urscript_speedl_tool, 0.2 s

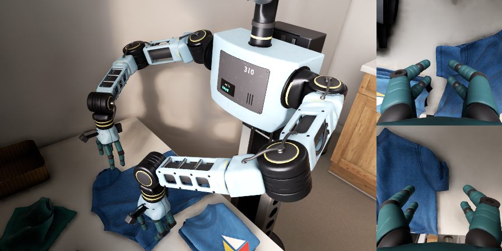R -260 677 783, 4 100 -5, -58 7 81, 90, tips 19 -53 131, 19 53 132, -19 52 131, -19 -52 131. L -75 691 501, 0 100 0, -77 0 64, 32, tips 19 24 131, 19 -24 131, -19 -24 131, -19 24 131. Base. Camera 759, 1 56 83, 100 -3 0

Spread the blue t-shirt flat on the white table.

speedl(in_tool([0.030, -0.034, 0.024, 0.13, 0.01, 0.00]), a=5) # right
rq_move(49) # right
set_thumb([0.000, 0.000, 0.000]) # right
set_index([0.000, 0.000, 0.000]) # right
set_middle([0.000, 0.000, 0.000]) # right
set_ring([0.000, 0.000, 0.000]) # right
speedl(in_tool([-0.004, 0.002, 0.028, 0.00, 0.00, 0.00]), a=5) # left
rq_move(182) # left
set_thumb([0.000, 0.000, 0.000]) # left
set_index([0.000, 0.000, 0.000]) # left
set_middle([0.000, 0.000, 0.000]) # left
set_ring([0.000, 0.000, 0.000]) # left
set_base([0.000, 0.000, 0.00])
